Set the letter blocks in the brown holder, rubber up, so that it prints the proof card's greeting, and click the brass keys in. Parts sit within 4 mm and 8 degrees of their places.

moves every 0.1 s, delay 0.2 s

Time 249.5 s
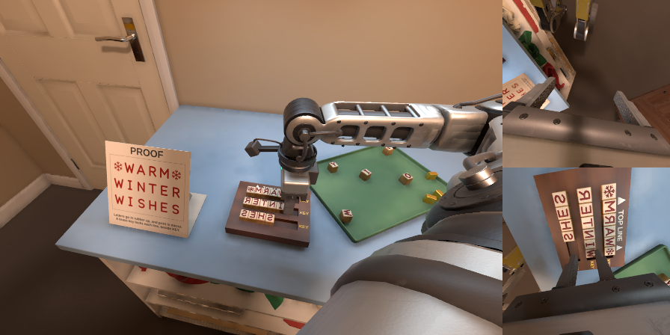C543 R527604333500600500503500600032e596540317 L427552248500600500421500438110e401483182 E463543

R552500530500485500500
R552499530500484500500
R553499530500484500500
R553500530500484500500
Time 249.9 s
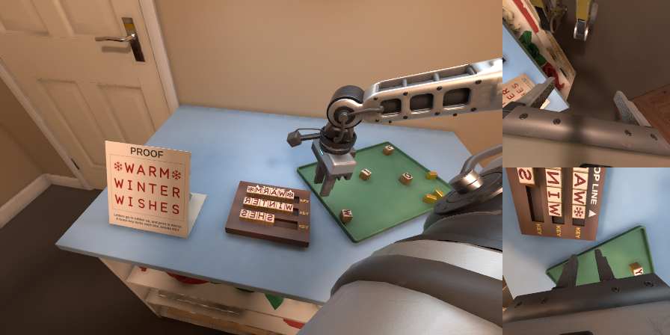C543 R549604346500600500480500598032e602517309 L427552248500600500421500438110e401483182 E463543

R553500530500484500500
R550501528500484500500
R545503525500486500500
R535504520500489499500
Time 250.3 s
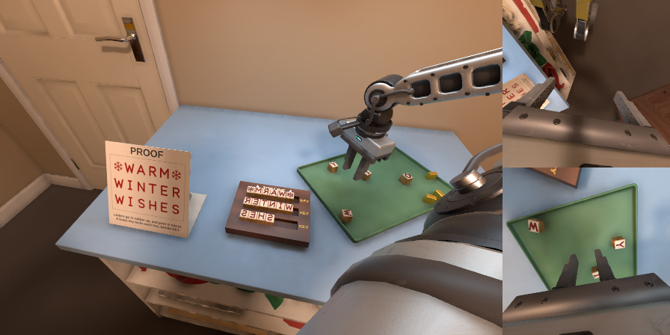C543 R571604359499600500458500591032e603512306 L427552248500600500421500438110e401483182 E463543

R522505512501493499500
R511505506501496500500
R504503503
hold
